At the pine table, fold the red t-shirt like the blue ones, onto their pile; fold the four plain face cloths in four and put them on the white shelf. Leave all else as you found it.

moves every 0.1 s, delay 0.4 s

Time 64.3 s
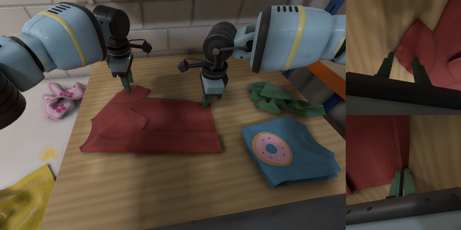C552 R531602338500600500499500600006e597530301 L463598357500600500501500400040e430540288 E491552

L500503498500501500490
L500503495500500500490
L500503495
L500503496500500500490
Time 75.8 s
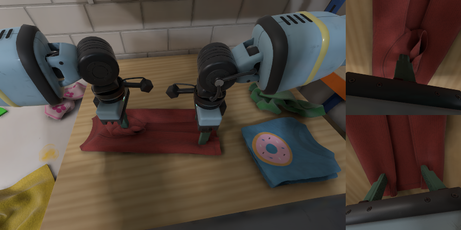C552 R524601311500600500499500600076e597525300 L467598313500600500501500400000e400535277 E491552

L501500485
L500501486
L500499489
L500500493
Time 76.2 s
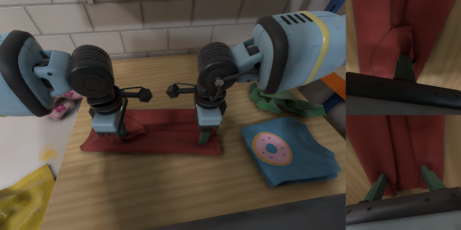C552 R524601311500600500499500600076e597525300 L468599305500600500501500400000e398534275 E491552

hold
hold
hold
hold
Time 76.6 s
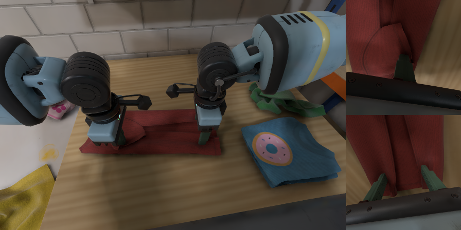C552 R524601311500600500499500600076e597525300 L468598299500600500501500400000e396534274 E491552

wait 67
R500502500 L500503500
L500505500
R500502500 L500504500
L500502499
R501502497 L501501497
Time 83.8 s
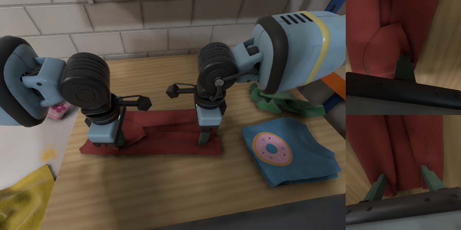C552 R524601311500600500499500600076e597525300 L468598299500600500501500400000e396534273 E491552

R502501495500499500500 L502501494500499500500
R503501493 L503501490
R504502490500498500500 L504501487500498500500
R505502488500498500500 L505501485500498500500
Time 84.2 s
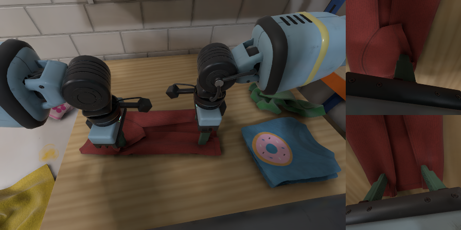C552 R524601311500600500499500600076e597525300 L468599299500600500501500400000e396534274 E491552

R506501486500498500500 L507501482500498500500
R507502483500498500500 L508501478500498500500e504497502
R507502481500497500500e505497497 L509501476499497500500e503496503
R508501480500497499500e506497497 L510501474499497499500e505498503
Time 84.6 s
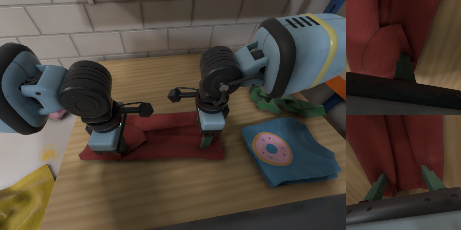C552 R525601308500600500497500600076e599525300 L469599295500600500503500400000e396534274 E491552

R509502479500497499500e508497496 L510501473500497499500
R509502479499497500500 L509501473500497500500
R508501480499497500500 L509501475499497500500
R507502483500497500500 L509501478499497500500
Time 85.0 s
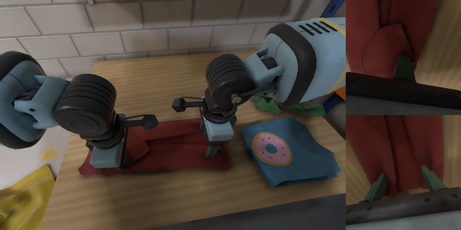C552 R528601301500600500493500600076e602525298 L472600286500600500507500400000e397534274 E491552

R506502485500497500500 L508501480
R506502487 L506501483500498500500
R505502489500498499500 L505501487500498500500e507495504
R504502491 L504501490e506495503
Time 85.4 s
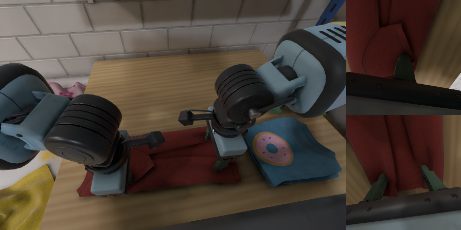C552 R531600292500600500489500599076e605523296 L476599275500600500511500401000e399533276 E491552

R503502493 L503501492499499500500e504499502
L502501495
R501502498
hold
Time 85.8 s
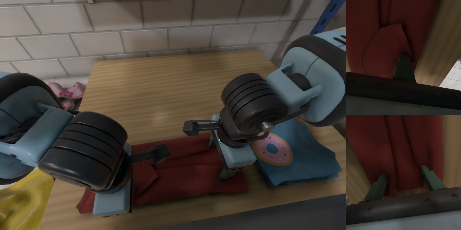C552 R533600287500600500486500599076e606523295 L479599268500600501514501401000e403532278 E491552

hold
R501490499 L500488501
R501479499500499500497 L500477502
R501480500500496500500 L500477503501502500500
R500487500500493500500 L500484504500504500510
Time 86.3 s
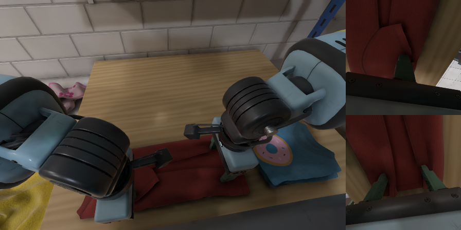C552 R533601286500600500485500599076e606523295 L479600266500600500515500401000e404532279 E491552

R500492501500491500500 L500489507500508500508
R500495500500488500500e501495498 L501492510500511500510
R500495500500486500500 L504494513500513500500
R500495500500485500495 L505494517500515500504
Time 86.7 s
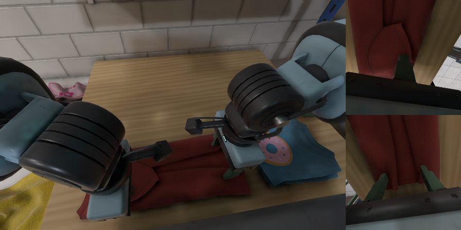C552 R534594286500600500483500599073e608521294 L479592267500600500514500401000e404528277 E491552

R501495500500485500500 L507494521500516500500
R501495500500484500500 L509495525500516500505
R501495500500484500500 L511496528500516500500
R502496500500483500495 L512496530501516501506
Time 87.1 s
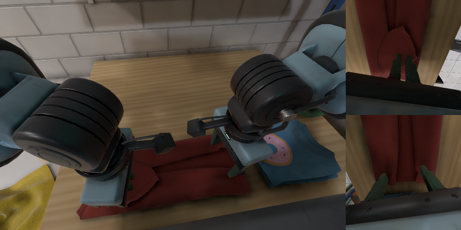C552 R534592286500600500469500595073e608519293 L480589270500600500501500400010e403527277 E491552

R502496500500482500500e502498498 L513496532501517501500e516499507
R502496499500482500500 L515497532501518500506e516499507
R502497499500482500500 L516498531500518500500
R502497500499481499495 L517499528500519500503
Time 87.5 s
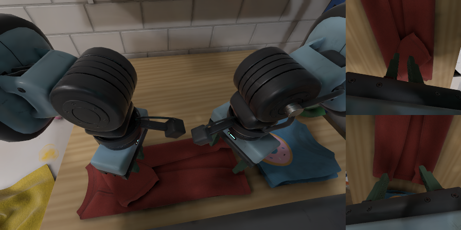C552 R534589286500600500445500583068e609519292 L484586281500600499474499403019e407528279 E491552

R502497500500481499500 L517499524501519500500
R502497500500482500497 L517500520501518500500
R503498499500483500500 L518500518500517500500
R503499499500483500500 L519500518500517500504
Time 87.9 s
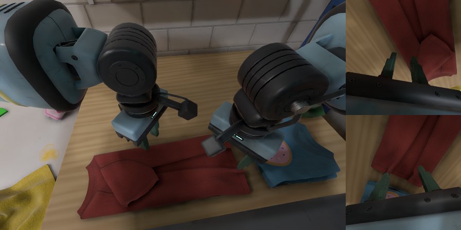C552 R535588286500600500424499565063e611519292 L490585295500600499450499413031e415529283 E491552

R503499500500483500500e504499497 L520500517501517500500
R503498500500483500496 L520500515501516500500
R503498499500484500500 L520500514500515500500e522499503
R503499500500486500500 L520500513500515500504
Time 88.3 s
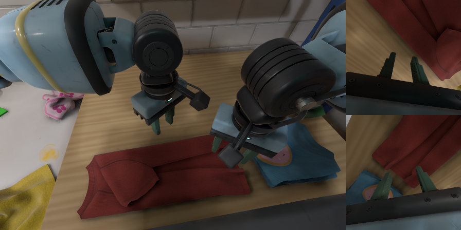C552 R536587286500600500410500545055e612520291 L497585304500600500430499428034e424531286 E491552

R503500500500487500500 L520500512501514500500
R503500500500487500496 L519500511501513500500
R502500500500487500500 L518500510500512500500
R502500499500487500500 L518500509500512500503
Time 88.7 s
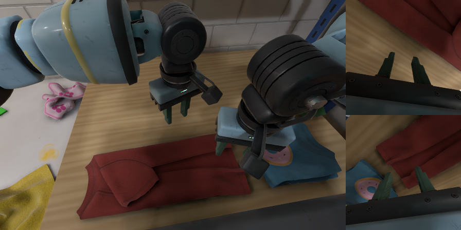C552 R537586285500600500402500517051e613520290 L507584311500600499413500450038e434531288 E491552

R503500499500488500500 L518500508500512500500
R503500500500490500500 L517500507501510500500
R502500500500494500500 L511500505501506500500
hold
